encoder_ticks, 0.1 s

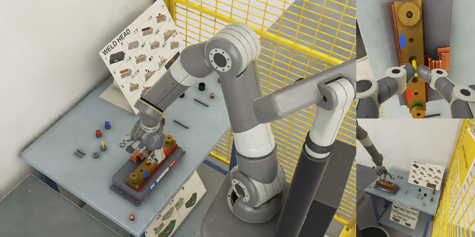R joints 28 16 18 134 -20 28 9, 457 -85 135, 11 -3 -99, 95 -28 12, 0, tips 0 -12 175, 30 95 177, 0 10 177, -30 95 176. Torso joints 830. Camera -69 748 1446, 29 -59 -75, -89 -45 0
2367,2230,2248,3577,1817,2366,2155,0,0,-12,175,30,95,177,0,10,177,-30,95,176,830

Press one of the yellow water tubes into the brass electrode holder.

2378,2242,2266,3560,1786,2396,2170,0,0,6,166,30,95,177,0,-20,161,-30,95,176,830
